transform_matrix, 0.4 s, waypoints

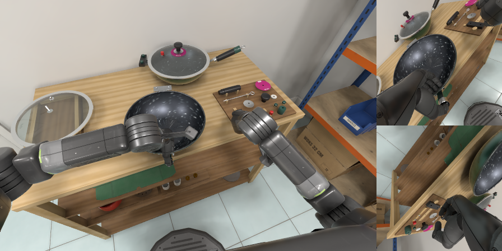R 437 -317 122, 51 -78 -37, 40 59 -70, 6, tips 18 32 106, 18 62 108, 7 44 74, -10 40 66, -21 39 59. L 367 -4 90, -23 -7 -97, -96 17 21, 42, tips 15 -17 124, 21 -77 125, 4 -72 125, -12 -71 122, -27 -71 109. Base. Head -10 52. Camera 65 -14 631, 60 -11 -79, -17 -98 0
right matrix: -0.761 0.403 0.509 0.437 -0.205 0.595 -0.777 -0.317 -0.616 -0.696 -0.370 0.122; gripper: 0.006; thumb: 0.018 0.032 0.106; index: 0.018 0.062 0.108; middle: 0.007 0.044 0.074; ring: -0.010 0.040 0.066; little: -0.021 0.039 0.059
left matrix: -0.152 -0.962 -0.227 0.367 -0.983 0.171 -0.065 -0.004 0.102 0.213 -0.972 0.090; gripper: 0.042; thumb: 0.015 -0.017 0.124; index: 0.021 -0.077 0.125; middle: 0.004 -0.072 0.125; ring: -0.012 -0.071 0.122; little: -0.027 -0.071 0.109
base: 0.000 0.000 0.000
head: -0.174 0.909

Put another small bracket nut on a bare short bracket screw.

right matrix: -0.785 0.524 0.332 0.470 0.213 0.730 -0.650 -0.356 -0.582 -0.439 -0.684 0.107; thumb: 0.017 0.032 0.106; middle: 0.006 0.044 0.074; little: -0.021 0.039 0.060
left matrix: -0.152 -0.961 -0.232 0.367 -0.983 0.171 -0.066 -0.004 0.103 0.218 -0.970 0.088; gripper: 0.028; thumb: 0.015 -0.029 0.123; index: 0.021 -0.072 0.125; middle: 0.004 -0.068 0.125; ring: -0.012 -0.070 0.122
